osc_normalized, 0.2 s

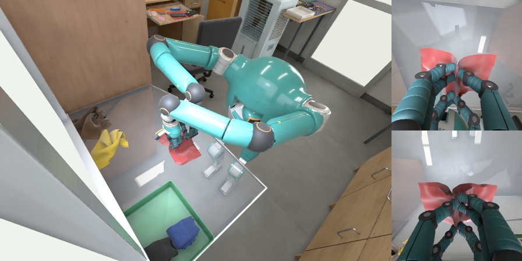R 430 -110 900, 7 -1 -100, 4 100 -1, 0, tips 0 -4 146, 12 9 146, -12 8 148. L 506 -115 900, -8 0 -100, -6 -100 0, 0, tips 0 9 146, 12 -9 146, -12 -7 147. Base. Camera 814 227 1574, -50 -38 -78, -71 69 12

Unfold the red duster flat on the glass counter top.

[0.000, 0.002, 0.004, 0.000, 0.000, 0.000, 1.00, 0.000, 0.000, 0.000, 0.000, 0.000, 0.000, 0.000, 0.000, 0.000, -0.002, -0.002, 0.005, 0.000, 0.000, 0.000, 1.00, 0.000, 0.000, 0.000, 0.000, 0.000, 0.000, 0.000, 0.000, 0.000, 0.000, 0.000, 0.000]
